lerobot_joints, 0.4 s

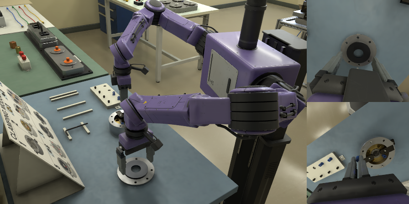R joints 119 46 62 113 -46 -92 88, 457 -168 89, 0 -1 -100, 0 100 -1, 11. L joints 122 37 50 109 -49 -77 10, 472 156 45, 1 0 -100, -95 -33 -1, 92. Torso joints 705. Base. Camera 593 786 680, -22 -82 -53, -97 25 2
{"right_j1.pos": 119.1, "right_j2.pos": 45.7, "right_j3.pos": 61.8, "right_j4.pos": 112.7, "right_j5.pos": -46.3, "right_j6.pos": -92.3, "right_j7.pos": 87.6, "right_grip.pos": 11, "left_j1.pos": 122.3, "left_j2.pos": 37.3, "left_j3.pos": 50.0, "left_j4.pos": 109.4, "left_j5.pos": -49.3, "left_j6.pos": -76.9, "left_j7.pos": 9.6, "left_grip.pos": 98, "t1.pos": 705.3, "forward.pos": 0.0, "left.pos": 0.0, "turn_left.pos": 0.0}

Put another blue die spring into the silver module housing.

{"right_j1.pos": 116.5, "right_j2.pos": 33.0, "right_j3.pos": 64.3, "right_j4.pos": 110.7, "right_j5.pos": -46.8, "right_j6.pos": -86.8, "right_j7.pos": 95.2, "right_grip.pos": 0, "left_j1.pos": 122.3, "left_j2.pos": 37.2, "left_j3.pos": 50.0, "left_j4.pos": 109.3, "left_j5.pos": -49.2, "left_j6.pos": -76.9, "left_j7.pos": 9.6, "left_grip.pos": 98, "t1.pos": 705.2, "forward.pos": 0.0, "left.pos": 0.0, "turn_left.pos": 0.0}
